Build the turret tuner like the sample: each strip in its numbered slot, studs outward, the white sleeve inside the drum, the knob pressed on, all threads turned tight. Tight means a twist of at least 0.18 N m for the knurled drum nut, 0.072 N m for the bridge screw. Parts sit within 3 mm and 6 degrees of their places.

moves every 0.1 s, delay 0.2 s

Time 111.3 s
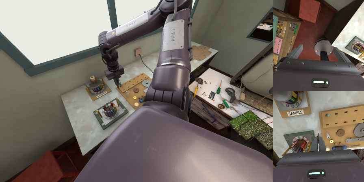C550 R469618361501600500575499566005e536516349 L386573240500600500544500590110e426497175 E437550

R482490461500457500500
R483493463500459500500e478488492
R485499467499465500500e480500499
R489511476499474501500e481506504
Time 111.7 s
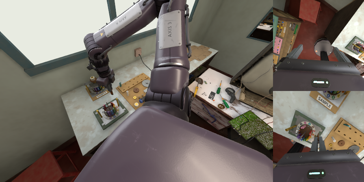C550 R461614344501600500518500598005e528508345 L386573241500600500544500590110e426497176 E437550

R493522485500484501500e481513509
R497530493500492501500e483520512
R500533498e484519510
R501527500e486513506
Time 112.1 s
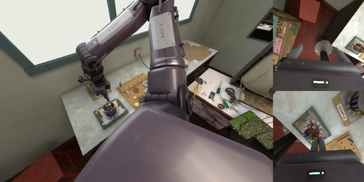C550 R456621335500600500483500599005e520510346 L386573241500600500544500590110e427497176 E437550

R501518500e488509503
R501510499e492506502
R501505499
hold
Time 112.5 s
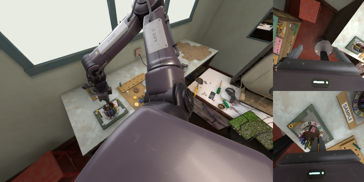C550 R456632335500600500483500598005e515516349 L386573240500600500544500590110e427497175 E437550

hold
R501499499
R501500499
R500501499
R500502499
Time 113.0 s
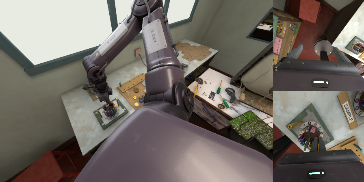C550 R457633335500600500483500599005e515517349 L386573240500600500544500590110e427497175 E437550

R500503499
R500504499
R501504499
R501504499
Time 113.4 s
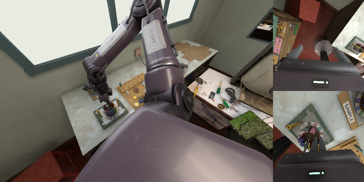C550 R456634335500600500483500599005e514517349 L386573240500600500544500590110e427497176 E437550

R501504499
R501503499501500499500
hold
hold
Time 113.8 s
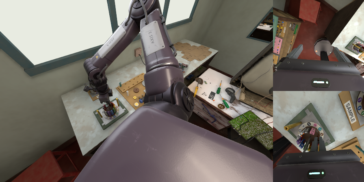C550 R456636335500600500483500599005e513518350 L386573240500600500544500590110e427497176 E437550

hold
R501499499500500501510
R501499499500500500508
R500499499500500500500
R500499499
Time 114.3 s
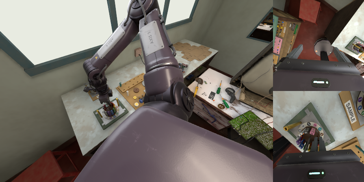C550 R456636335501600500483500599005e512518350 L386573240500600500544500590110e427497176 E437550

hold
hold
hold
R501496499
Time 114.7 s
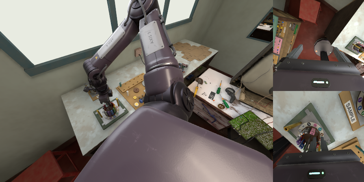C550 R456636335500600500483500599013e512518350 L386573240500600500544500590110e427497176 E437550

R501490499
R501479500
R501466500
R503462505500499500500
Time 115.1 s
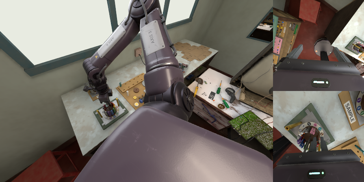C550 R456635335500600500483500599013e513517349 L386573240500600500544500590110e427497175 E437550

R505465514500496500509
R509479529500493500500
R512497542500489500500
R515511551499485500500
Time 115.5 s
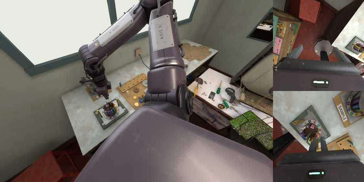C550 R457620338500600500480500598013e522511347 L386573240500600500544500590110e427497176 E437550

R516516556500483500500e503511506
R516518557501482500500
R516519556501482500500
R515518550501484500500
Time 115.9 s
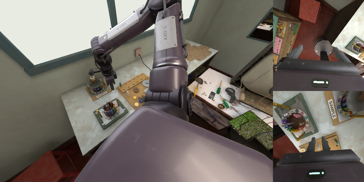C550 R463622360500600499460501592022e527514349 L386573240500600500544500590110e426497175 E437550

R512517540501486500500
R508514526501490500500
R505510513
R502505504
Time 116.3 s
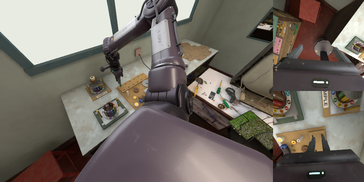C550 R468630380500600499442501581022e524517351 L386573240500600500544500590110e427496175 E437550

R501501500500499500500
hold
hold
hold
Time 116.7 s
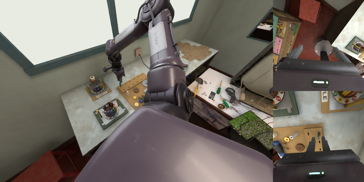C550 R470634386501600500436501577022e522519351 L386573240500600500544500590110e427496175 E437550

hold
R500502498
R500506498501500501500
R500507498
R501507498
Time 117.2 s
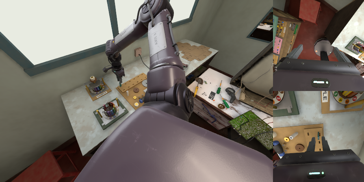C550 R470635386500600500436500577022e522519351 L386573240500600500544500590110e427496175 E437550

R501504499
R500501499500500500478
hold
hold
